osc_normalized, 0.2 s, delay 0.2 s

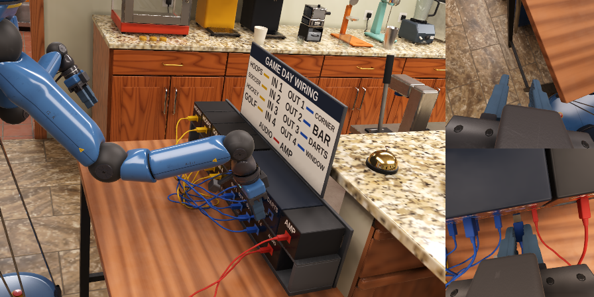R 693 -415 952, 40 0 -92, 0 -100 0, 14. L 381 443 913, 54 -29 -79, -47 -88 0, 34. Base. Camera 124 -1350 1662, 38 81 -44, 92 -36 14

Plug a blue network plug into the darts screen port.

[0.022, 0.002, -0.010, 0.001, 0.000, -0.008, 1.00, 0.000, 0.000, 0.000, 0.000, 0.000, 0.000, 0.28, 0.000, 0.000, 0.000]
